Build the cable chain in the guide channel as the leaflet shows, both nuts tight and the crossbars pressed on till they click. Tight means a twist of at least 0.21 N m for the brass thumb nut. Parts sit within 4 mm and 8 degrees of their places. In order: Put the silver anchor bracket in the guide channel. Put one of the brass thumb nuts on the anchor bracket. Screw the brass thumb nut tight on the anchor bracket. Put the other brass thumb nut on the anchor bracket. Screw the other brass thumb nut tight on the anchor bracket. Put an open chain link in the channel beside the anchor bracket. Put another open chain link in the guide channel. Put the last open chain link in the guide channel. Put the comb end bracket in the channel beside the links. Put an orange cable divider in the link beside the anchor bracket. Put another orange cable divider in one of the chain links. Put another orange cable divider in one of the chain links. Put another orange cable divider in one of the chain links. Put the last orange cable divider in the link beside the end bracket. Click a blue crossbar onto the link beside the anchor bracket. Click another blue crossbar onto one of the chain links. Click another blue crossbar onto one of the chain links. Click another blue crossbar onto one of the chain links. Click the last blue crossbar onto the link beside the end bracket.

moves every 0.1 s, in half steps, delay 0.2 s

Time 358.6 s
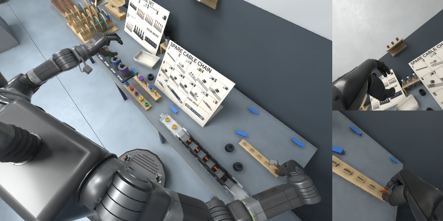C563 R624696270500600500576500564000t515535625i516557626m507543574r490540566l478540559e534651227 L437625397550571550450571450041t515481624i524425625m506426625r490460566l478461559e328639355

Rt500503499i500496499
Rt501507497i501493497m500500498r500500499l501500499
Rt501508497i501491497m500500497r500500497l501500497
Rt501509497m500500497
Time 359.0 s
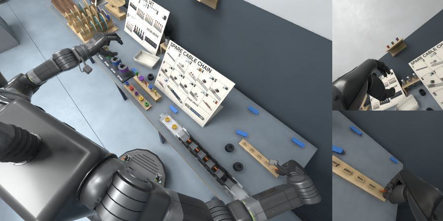C563 R624696270500600500576500564000t515538625i516554626m507543574r490540566l478540559e534651227 L437625397550571550450571450041t515481624i524425625m506426625r490460566l478461559e328639355

R498496501t501508498m500500497r500500497l500500498
R498490501m500500497r500500497l500500498
R498480501m500500497l500500498
R491468498m500500497r500500497l500501498
